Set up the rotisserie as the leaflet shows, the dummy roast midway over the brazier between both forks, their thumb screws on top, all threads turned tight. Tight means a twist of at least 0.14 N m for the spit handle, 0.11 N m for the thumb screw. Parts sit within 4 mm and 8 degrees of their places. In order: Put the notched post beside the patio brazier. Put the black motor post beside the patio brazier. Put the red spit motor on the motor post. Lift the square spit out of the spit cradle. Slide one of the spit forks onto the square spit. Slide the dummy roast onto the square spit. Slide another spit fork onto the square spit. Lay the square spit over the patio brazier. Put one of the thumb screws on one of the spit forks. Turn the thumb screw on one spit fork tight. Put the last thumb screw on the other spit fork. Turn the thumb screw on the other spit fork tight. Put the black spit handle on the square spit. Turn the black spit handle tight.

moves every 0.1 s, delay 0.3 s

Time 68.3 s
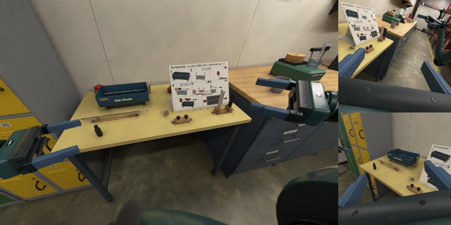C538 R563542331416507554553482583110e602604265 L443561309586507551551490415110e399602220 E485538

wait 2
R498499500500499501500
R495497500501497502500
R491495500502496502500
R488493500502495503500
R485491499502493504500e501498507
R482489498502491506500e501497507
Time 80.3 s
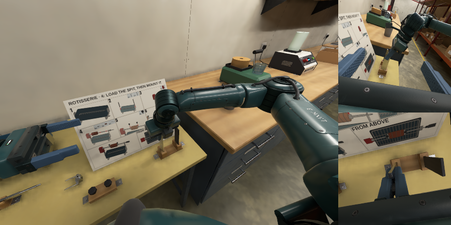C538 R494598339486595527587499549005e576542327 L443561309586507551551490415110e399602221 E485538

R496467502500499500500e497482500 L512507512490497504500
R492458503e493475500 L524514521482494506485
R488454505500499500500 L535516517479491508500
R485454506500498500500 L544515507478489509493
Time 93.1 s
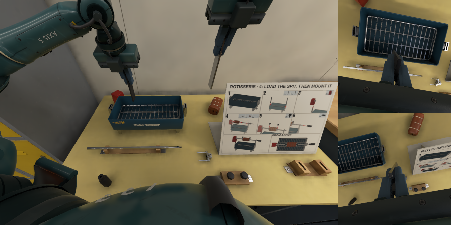C544 R539530347499595531600500502005e591507285 L468557352503595530600498497005e399530312 E518544

B500508499
B500504500
hold
hold
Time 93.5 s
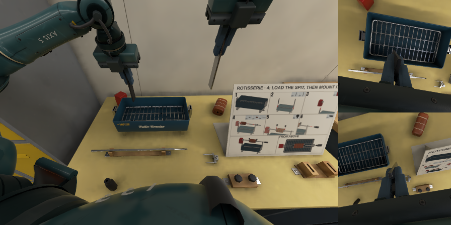C544 R539530347499595531600500502005e591507285 L468557352503595530600498497005e399530312 E518544

hold
hold
R496516507 L482510505500499500500
R492533514 L465520510500498501500
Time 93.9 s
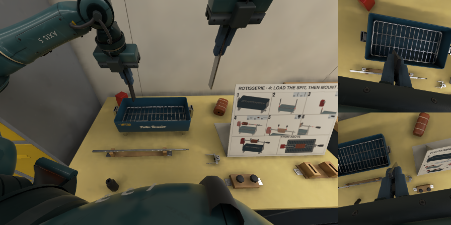C544 R539530347499595531600501502005e591507285 L468557352503595530600498497005e399530312 E518544

R488541518 L457526512500498501500
R489539517 L458525512500498501500
R491539516 L459524511500497501500
R490540517e491517509 L461522511
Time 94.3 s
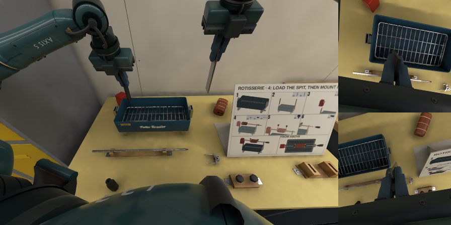C544 R538534349499595531600501502005e590511287 L462559354502595531600498498005e394533308 E518544

R490540518 L475513507501499501500
R490536515 L491504502
R495522509
hold
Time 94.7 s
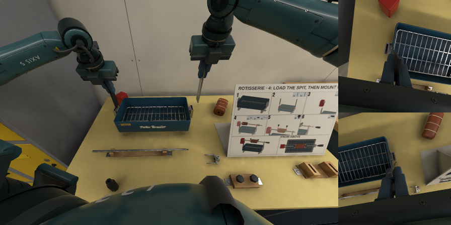C544 R533554357499595531600500502005e586520291 L442572359500595530600500501005e385537297 E518544

R500499500
hold
hold
hold
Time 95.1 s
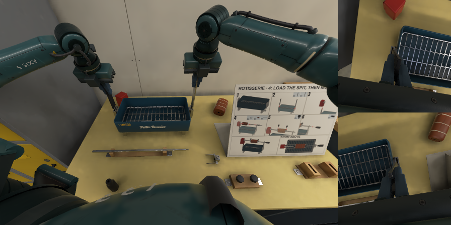C544 R530565362499595531600500502005e583525294 L440573360499595531600500502005e384538295 E518544

hold
L500498500
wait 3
R501505505 L499506502500499499500
R502510510499501500500 L498512505500498499500
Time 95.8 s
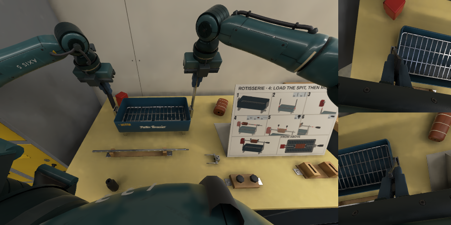C544 R530565362499595531600500502005e583525294 L440573360499595531600500502005e384538295 E518544

R501511508 L498512504
R500507503499500500500 L499508501
R500506500 L500506499
R500505499 L500505500
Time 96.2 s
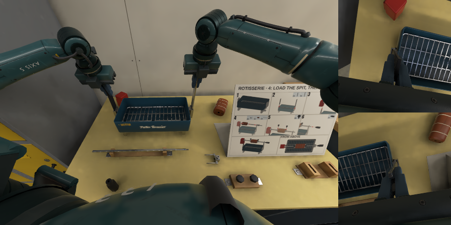C544 R531568364500596530600500501005e582526294 L440576361499595531600500503005e384538295 E518544

R500504499 L500503500
L500501500
hold
R500499500
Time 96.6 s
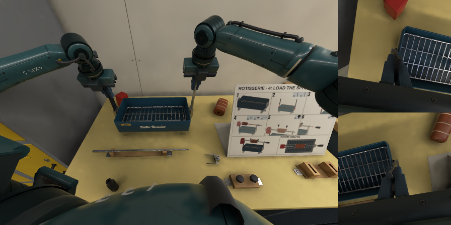C544 R531570365500596529600500501005e581528295 L439579361499595531600500503005e384539295 E518544

hold
R500500500 L500501500
R500507499 L500508500
R500516499 L500515500
R500520500 L500519500
